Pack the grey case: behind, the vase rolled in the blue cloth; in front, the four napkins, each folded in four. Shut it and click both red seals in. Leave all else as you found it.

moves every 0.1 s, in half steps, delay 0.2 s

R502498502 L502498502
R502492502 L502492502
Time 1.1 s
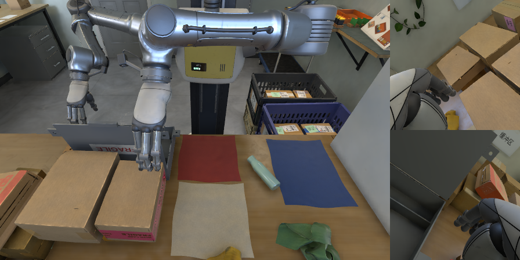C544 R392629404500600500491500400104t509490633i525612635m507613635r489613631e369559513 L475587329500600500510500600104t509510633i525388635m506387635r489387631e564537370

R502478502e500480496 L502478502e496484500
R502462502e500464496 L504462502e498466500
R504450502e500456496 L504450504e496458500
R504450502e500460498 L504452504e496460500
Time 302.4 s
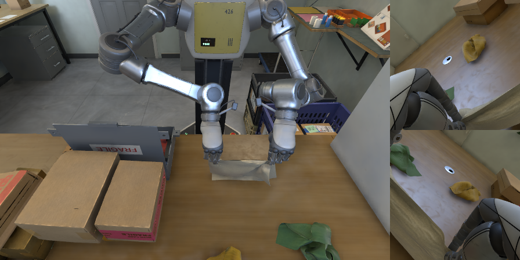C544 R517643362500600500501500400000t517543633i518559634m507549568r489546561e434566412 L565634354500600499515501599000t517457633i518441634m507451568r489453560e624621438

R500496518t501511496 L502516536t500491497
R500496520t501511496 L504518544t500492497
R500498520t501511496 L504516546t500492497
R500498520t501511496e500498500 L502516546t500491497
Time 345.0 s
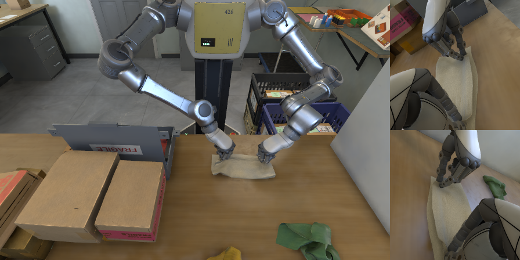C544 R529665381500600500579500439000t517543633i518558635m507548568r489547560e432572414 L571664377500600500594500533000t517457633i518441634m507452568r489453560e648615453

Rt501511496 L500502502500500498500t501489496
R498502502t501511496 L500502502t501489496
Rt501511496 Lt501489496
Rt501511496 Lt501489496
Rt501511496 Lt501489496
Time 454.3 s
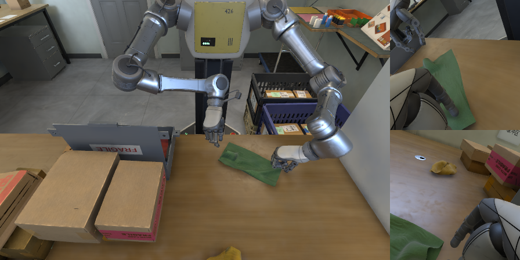C544 R525652392526595484454498411013t515530633i517571635m507547579r489543570e438590417 L585665368502600499590497457015t515472634i517427635m507453581r489457571e637606435

R510522510488516478500t500503500i500497500r500501500e498560528 Li499500501
R510526506488516480500t501513497i502488496m500500498r500501498e498574538
R510528504488516482500t500500501i499500501m500500501r500500501e502580546
R510528502488514484500t499501500i499499500m500500501r500499500e506576548
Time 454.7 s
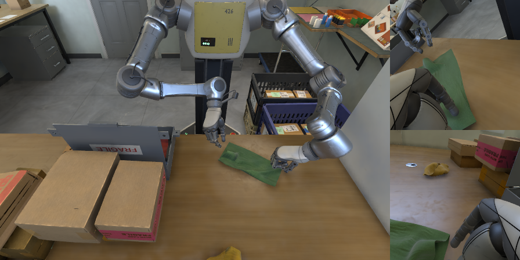C544 R528656394538588473443499418009t516533633i517568635m506547579r489544571e437604423 L585665368503600499590497457015t515472634i516427635m507453580r489457571e637607435

R510530502490512488500t499493502i499507502r500500502e506568548
R506524502492510490500i499503501e506552540
R504516502494506492500e504536528 Li500499500
R500508502e502520516
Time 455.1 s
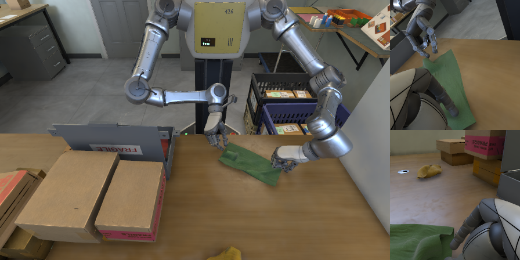C544 R530662393544582462435500424007t516534634i517567635m506547580r489543571e439618433 L585665368503600499590497457015t515472634i516427635m507453580r489457571e637606435

hold
hold
hold
R500498500e502504504
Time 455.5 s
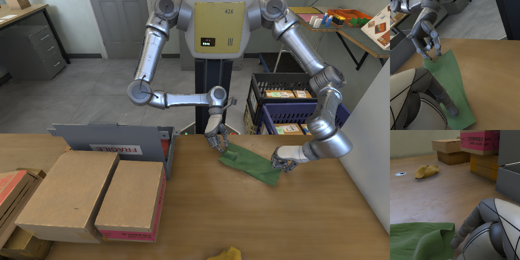C544 R531664394545580460434500425010t516532634i516569636m506547580r489544572e439620435 L585665368503600499590497457015t515472634i516427635m507453580r489457571e637607434

R502500498e504512510
R504500496e506516512
R506500496e508516512
R508498494e510514512
R508498494e510514510 Li499498501
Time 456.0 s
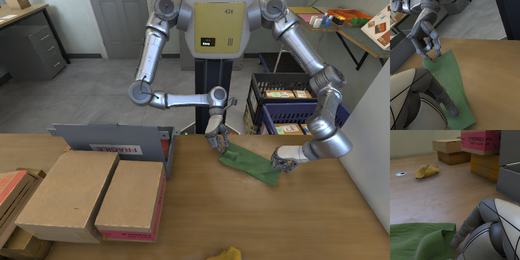C544 R532664393545580460434500425010t516532634i516569636m506547580r489544572e440623437 L585665368503600499590497457015t515472634i516427635m507453580r489457571e637607434

R508500494e510514510
R508500492e512514510
R508500492
R508500494
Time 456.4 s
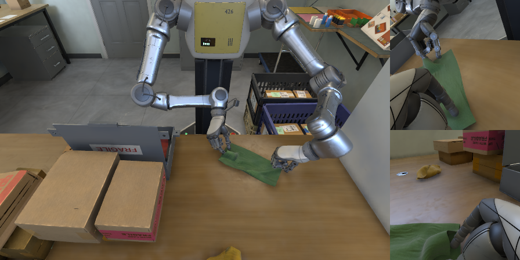C544 R534664391545580460434500425010t516532634i516569636m506547580r489544572e442626440 L585665368503600499590497457015t515472634i516427636m507453580r489457571e637607435

R506500494 Li500498500
R506500494
R504498496
R502498498
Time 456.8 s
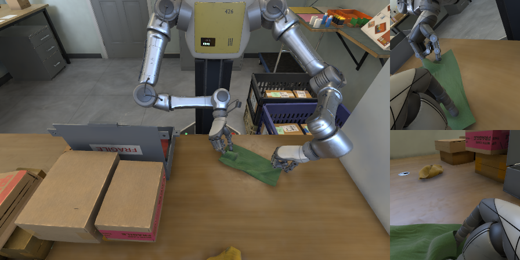C544 R535664389545580460434500425010t516532634i516569636m506547580r489544572e444627439 L585665368503600499590497457015t515472634i516427636m507453580r489457571e637607434

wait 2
R500498502
hold
Rt500502500i500497500
R498498502t501504499i501495499r500500499
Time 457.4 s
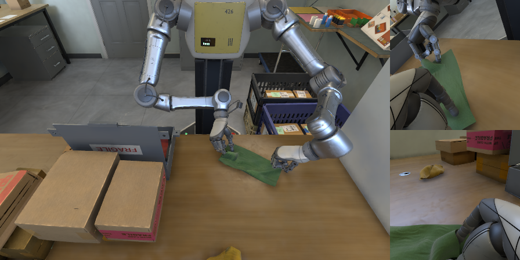C544 R536664388545580460434500425010t516532634i516569636m506547580r489544572e444627439 L585665368503600499590497457015t515472634i516427635m507453581r489457571e637607434

R496496502t501509498i502490497m500500498r500500497
R496494502t500502500i500499500m500500501r500499500
R496494502i499500500m500500501r500500501
Rt500503499i501496499m500500499r500500499
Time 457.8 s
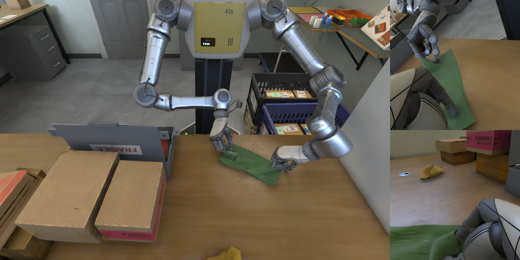C544 R536664389545580460434500425000t517538633i518561634m507547579r489544570e444627439 L585665368503600499590497457015t515472634i516427635m507453581r489457571e637607434

R498498502t500500501i500501501m500501500r500500501
Rt500502500i500499500r500499500
Rt499498501i499503501m500500501r500500501
Rt500502500i500498500
Rt500504501i500497501
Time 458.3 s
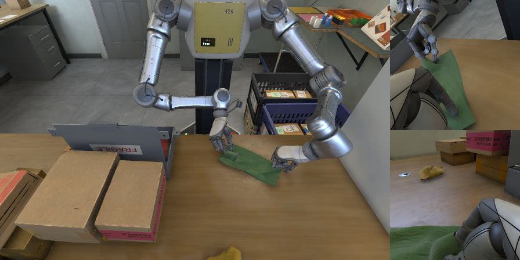C544 R536663389545580460434500425001t516538634i517562635m507547580r489543571e444627439 L585665368503600499590497457015t515472634i516427635m507453581r489457571e637607434

Rt501504500
Rt501505500i501495500
Rt501505500i501494499
Ri501494499
Rt501506499i501494498 Li499497500
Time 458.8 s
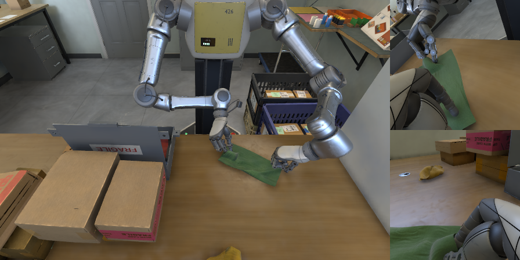C544 R536663389545580460434500425000t517542635i518558636m507547580r489543571e444627439 L585665368503600499590497457015t515472634i516427635m507453581r489457571e637607434

Rt501506499i501496499
Rt501510497i501490497m500500499r500500499
Rt501515495i502484495m500500496r500500497
Rt502518493i503481493r500500497
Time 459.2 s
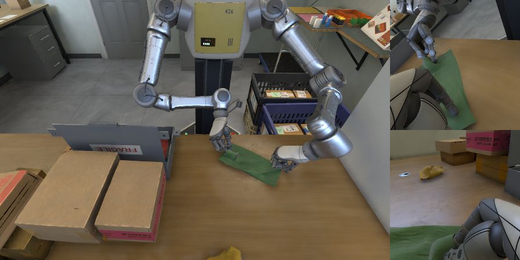C544 R536663389545580460434500425000t517544635i518558636m507547580r489543571e444627439 L585665368503600499590497457016t515472634i516427635m507453581r489457571e637607435

Rt502518493m500500497r500500497
Rt502518493m500500497r500500497
Rt502518493m500500497r500500497 Li500498501
Rt502518493m500500497r500500497
R500498502t502518493m500500497r500501497
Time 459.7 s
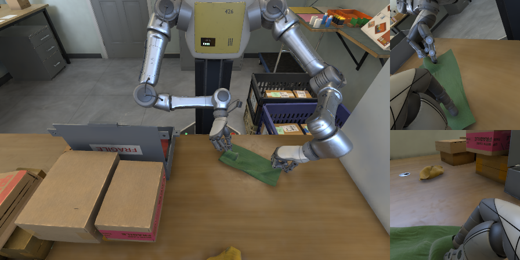C544 R536663389545580460434500425000t517543635i518557636m507547574r489544566e444627439 L585665368503600499590497457016t515472634i516427635m507453581r489457571e637607435

R500496504502498500500t502518494m500500497r500501497
R500494506504496498500t502519494m500500497 Li499498501
R500492508506494498500t502519494m500501497r500501498
R502492510506492498500t502518493
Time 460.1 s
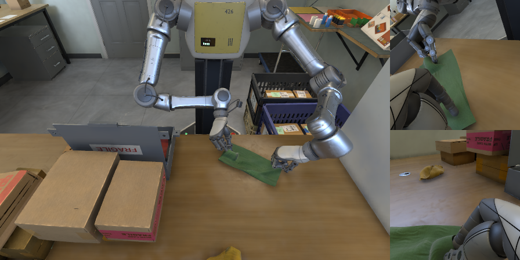C544 R536663389546580461435501424000t517543635i518557636m507547571r489544562e443626439 L585665368503600499590497457015t515472634i516427635m507453581r489457571e637607434

R504492512508492498500t502518493r500501499
R504492512510490496500t502518493r500501499
R502494514510490496500t502519493e486486492
R502496514508490498500t502519493
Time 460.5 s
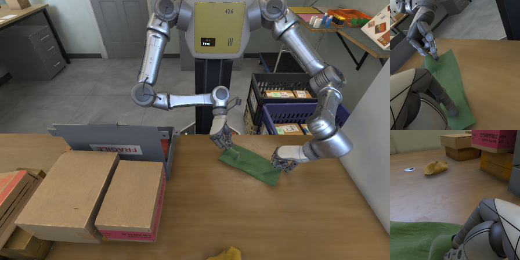C544 R537662391549581468439506421000t517543635i518557636m507548568r489546561e441625439 L585665368503600499590497457015t515472634i516427636m507453580r489457571e637607434

R502498514510490498500t502519493
R504498514510490496500t502519493 Li500497500
R504498514510490496500t502519493
R504498514510490498500t502519493
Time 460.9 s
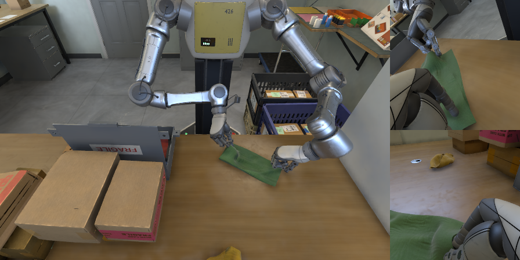C544 R538661395553582478445513417000t517543635i518557636m507548568r489546560e439623438 L585665368502600499590497457015t515472634i516427636m507453580r489457571e637606434

R504498514508490498500t502519493
R502498512506492498500t502519493
R500498508506496498500t502518493
R500498506504498498500t502518493
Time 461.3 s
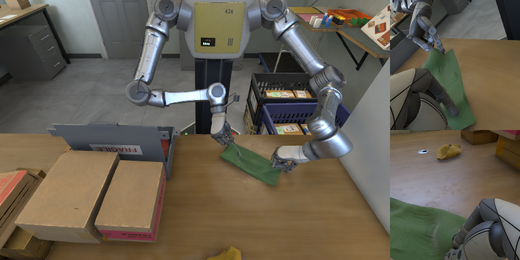C544 R539661398556582487452519415000t517543635i518557636m507548568r489546560e437622438 L585665368503600499590497457015t515472634i516427635m507453581r489457571e637607434

Rt502518493
Rt502519493
Rt502519494
Rt502519494
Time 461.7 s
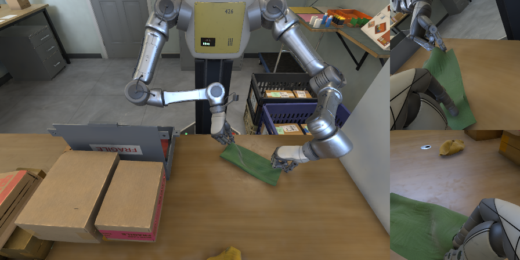C544 R540661399557582490453522414000t517543635i518557636m507548568r489546560e436622438 L585665368503600499590497457015t515472634i516427635m507453581r489457571e637607434

Rt502519493
R500500504500498500500t502518493
R500500506502498500500t502518493 Li499497500
R502498510502498500500t502518493
R502498512502498498500t502518493
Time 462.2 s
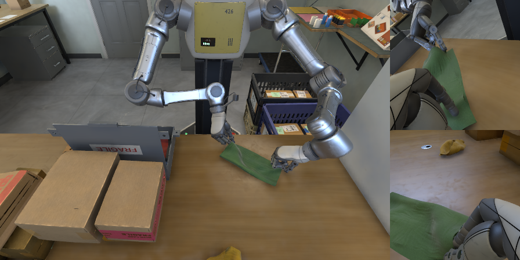C544 R540661399557582491454522414000t517543635i518557636m507548568r489546560e436622438 L585665368503600499590497457015t515472634i516427635m507453581r489457571e637607434

R502500512504496498500t502518493
R500500512504496498500t502519493 Li499498501
R500500510504496498500t502519494e496494496
R502502510504496498500t502519494e496492496
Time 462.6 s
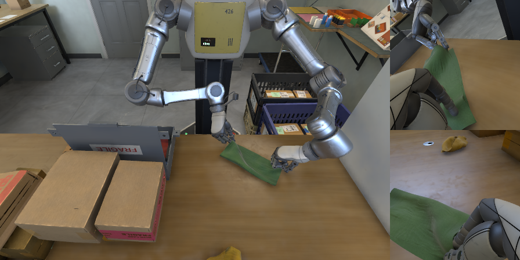C544 R540661402558581494456525414000t517543635i518557636m507548568r489546560e436622438 L585665368503600499590497457016t515472634i516427635m507453581r489457571e637607435

R502502510504496498500t502518493
R500502510504496498500t502518493
R498502508504496498500t502518493 Li500498500
R498504506506498500500t502518493
